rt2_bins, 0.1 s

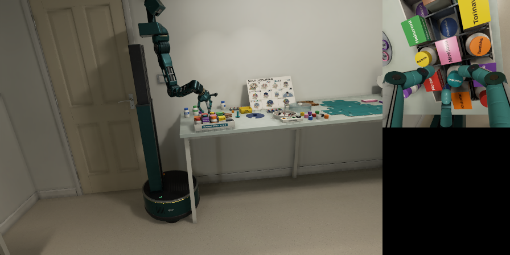R 372 -208 976, 16 18 -97, -73 -64 -24, 47, tips 0 -31 152, 27 16 152, -28 16 152. Base. Camera 169 -1840 1396, 4 95 -31, 99 -7 -9

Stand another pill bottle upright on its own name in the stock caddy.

0 136 127 128 118 136 132 204 128 132 128 125 126 128 131 126 128 128 128 128
